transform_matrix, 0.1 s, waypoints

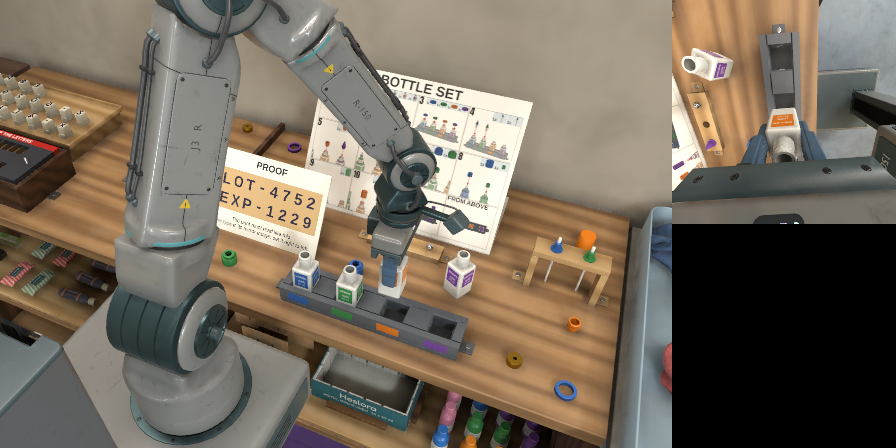R 369 -181 136, 1 0 -100, -100 -3 -1, 37. Base. Camera -251 -364 832, 66 31 -68, 42 -91 0
matrix: 0.028 -1.000 0.008 0.369 -1.000 -0.028 0.001 -0.181 -0.001 -0.008 -1.000 0.136; gripper: 0.037
base: 0.000 0.000 0.000

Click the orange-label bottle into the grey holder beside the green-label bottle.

matrix: 0.029 -1.000 0.011 0.368 -1.000 -0.029 -0.003 -0.190 0.004 -0.010 -1.000 0.095; gripper: 0.032
